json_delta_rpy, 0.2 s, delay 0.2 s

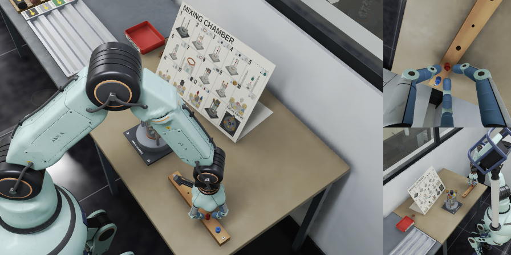R 340 -241 66, 0 0 -100, 100 0 0, 26, tips 0 -21 147, 18 10 146, -18 11 147. Base. Camera -9 -684 1235, 33 49 -81, 82 -57 -1

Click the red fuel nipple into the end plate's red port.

{"arm": {"position": {"x": 0.2, "y": -0.3, "z": -7.8}, "grip": 0.12, "thumb": {"thumb_x": 0.0, "thumb_y": 5.1, "thumb_z": 0.0}, "index": {"index_x": -4.1, "index_y": -2.0, "index_z": 0.0}, "middle": {"middle_x": 3.9, "middle_y": -2.5, "middle_z": 0.1}}}
